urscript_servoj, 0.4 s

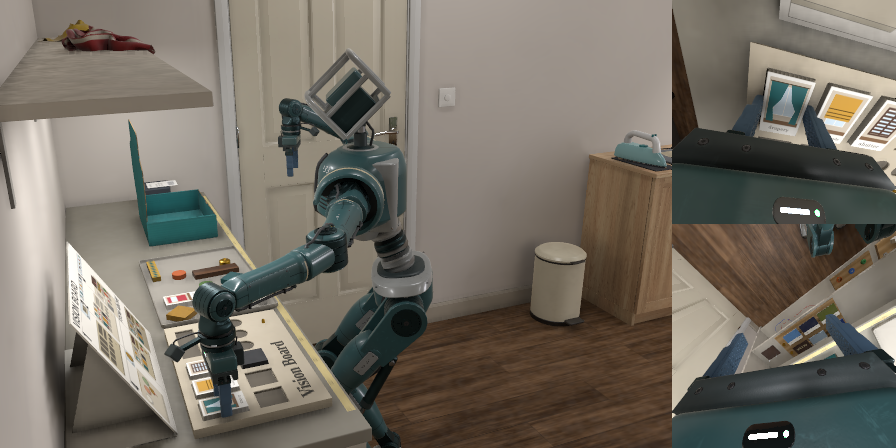R joints 125 88 -91 128 113 -115 45, 280 -360 204, 0 0 -100, 0 100 0, 110. L joints 60 89 -63 40 -88 87 -23, 260 777 36, 0 1 -100, 43 -90 -1, 55. Torso joints 326. Base. Camera -56 1843 767, 8 -94 -33, -100 -8 -2
servoj([2.1749, 1.5298, -1.5967, 2.2309, 1.9698, -2.0007, 0.7884]) # right
rq_move(0) # right
servoj([1.0491, 1.5463, -1.1027, 0.7051, -1.5434, 1.5247, -0.3968]) # left
rq_move(128) # left
set_torso([0.326])
set_base([0.000, 0.000, 0.0000])

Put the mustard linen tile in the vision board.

servoj([1.0514, 1.5467, -1.1006, 0.7059, -1.5465, 1.5277, -0.3963]) # left
rq_move(93) # left
